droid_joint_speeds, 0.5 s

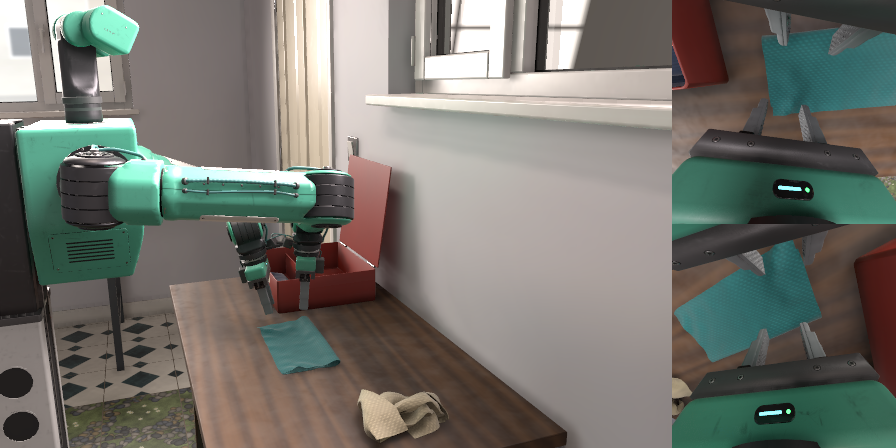R joints 86 10 -108 91 90 -73 -82, 518 41 82, -9 -2 -100, 30 95 -4, 47. L joints 67 33 -96 125 49 -86 77, 436 80 70, 24 -2 -97, -29 -96 -5, 47. Torso joints 684. Base. Camera 130 -1332 618, 32 92 -23, 94 -33 -2

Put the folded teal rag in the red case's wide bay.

[-0.18, -0.23, 0.03, -0.46, 0.13, -0.07, -0.70, 0.57, -0.14, 0.01, 0.06, -0.15, -0.01, 0.08, 0.31, 0.57, 0.004, 0.000, 0.000, 0.000]
